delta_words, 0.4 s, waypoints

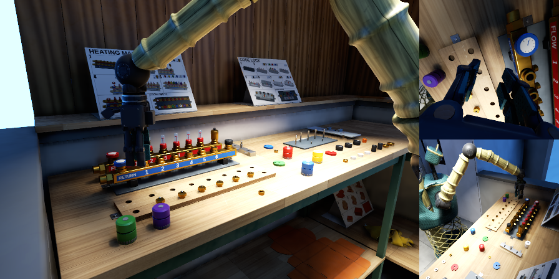R -198 215 654, 0 100 0, 1 0 100, 43. Base. Camera 1218, 0 25 97, 100 0 0

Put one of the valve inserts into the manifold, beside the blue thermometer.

R right 55 down 31 near 56 ccw 25 B500500500
